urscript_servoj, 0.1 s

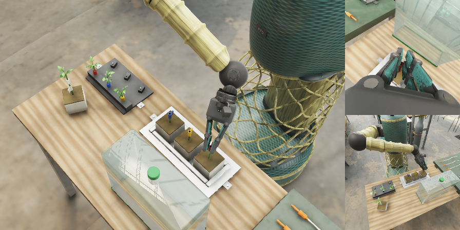R joints 110 7 71 122 45 61 97, 585 283 157, 59 47 -66, 62 -78 0, 10. Torso joints 587. Camera 973 753 1248, -26 -48 -84, -87 48 -1
servoj([1.9139, 0.1257, 1.2391, 2.1281, 0.7802, 1.0591, 1.6899])
rq_move(232)
set_torso([0.587])

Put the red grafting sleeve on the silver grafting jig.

servoj([1.8987, 0.1197, 1.2299, 2.1252, 0.7586, 1.0619, 1.6996])
rq_move(254)
